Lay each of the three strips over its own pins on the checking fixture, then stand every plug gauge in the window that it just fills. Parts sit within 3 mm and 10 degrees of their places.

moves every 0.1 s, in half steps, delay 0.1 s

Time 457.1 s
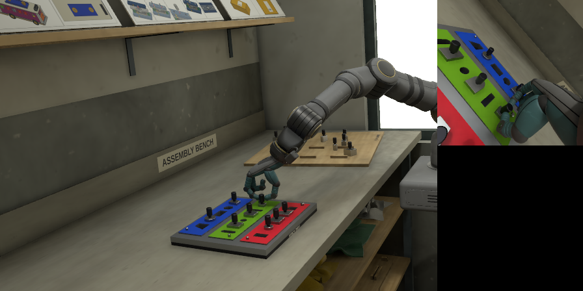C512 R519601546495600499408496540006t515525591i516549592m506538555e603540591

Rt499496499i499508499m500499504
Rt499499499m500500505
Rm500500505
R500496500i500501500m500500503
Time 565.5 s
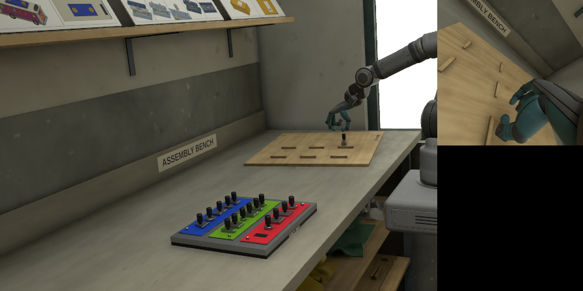C512 R598592684498600502432497574013t514522591i514557592m505537562e666521608

R526502544
hold
R503500509
hold
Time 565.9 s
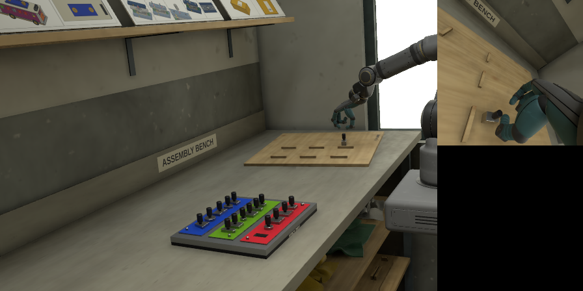C512 R603593691498600502437497578013t514522591i514557592m505537562e666524611

hold
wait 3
R496500499
hold
hold
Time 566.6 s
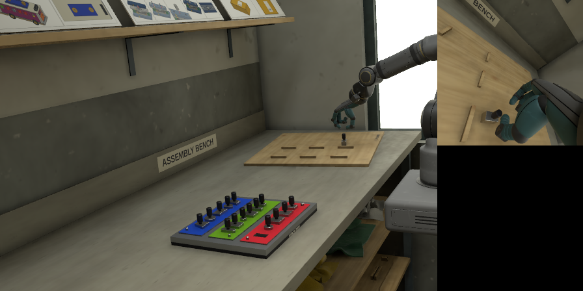C512 R603593691498600502437497578013t514522591i514557592m505537562e666524611

hold
hold
R500510500
R500522500500500497500
R499534499
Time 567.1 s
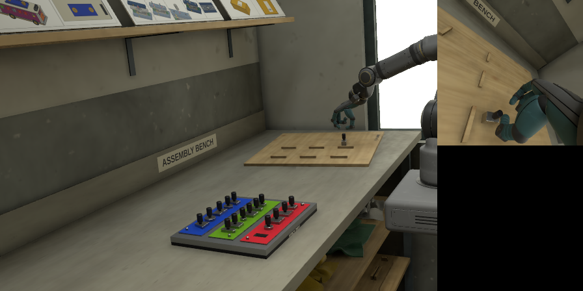C512 R603593691498600502437497578013t514522591i514557592m505537562e666524611

R497536500
R497534500
R499526501
R500518500
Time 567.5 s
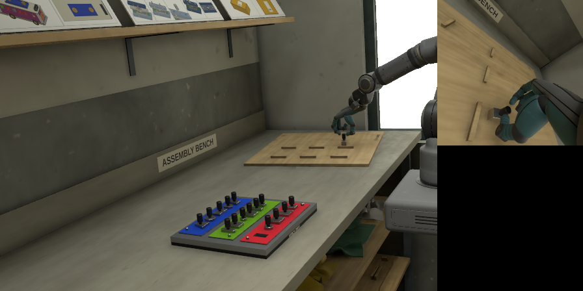C512 R602599691499600502437498578013t514522591i514557592m505537562e665525612

hold
hold
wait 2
Rt500505500i500494500
hold
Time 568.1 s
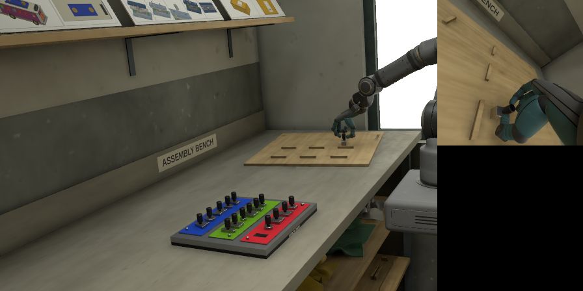C512 R602601691499600502437498578013t514522591i514557592m505537562e665525613

Ri501494500
Ri501494499
Ri501494500
Rt500501500i501494500
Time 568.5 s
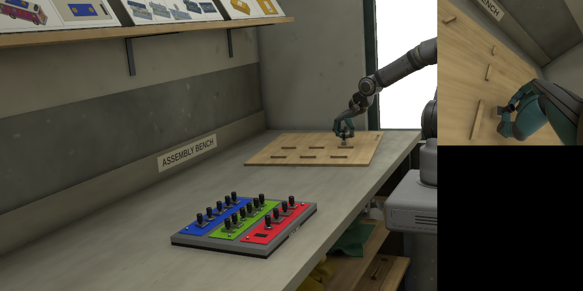C512 R603601691499600502437498578006t514526591i515552592m505537562e665525613

Rt500499499i500499499
Rt500502498i500498497m500500499
Rt501505497i501496496m500500497
hold
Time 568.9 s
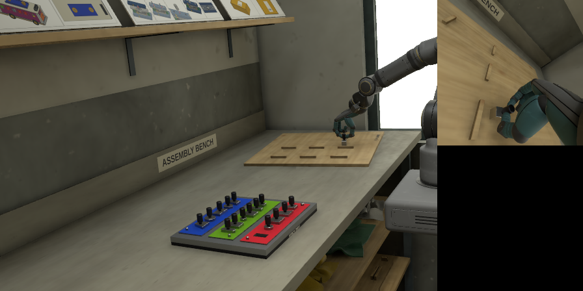C512 R602601691499600502437498578005t514525591i515548592m505537562e665525613

R497488500t501506498i501494498m500500497
R497466500m500500497
R496438496
R492410486500496500500t501506498m500500497e512482472
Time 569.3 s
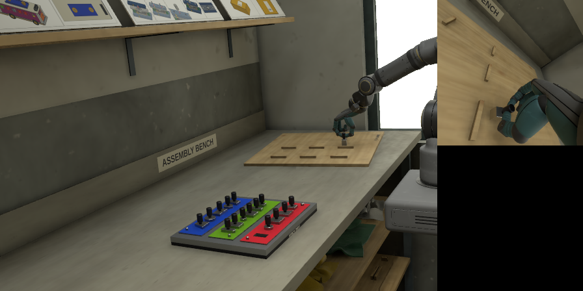C512 R602599691499600502437498578003t515527590i516548591m505537558e665525612

R477408459500490500500e512474461
R453430420500480500500e511470453
R422460397500472500500i501494497m500500498e498472463
R390484395500464500500
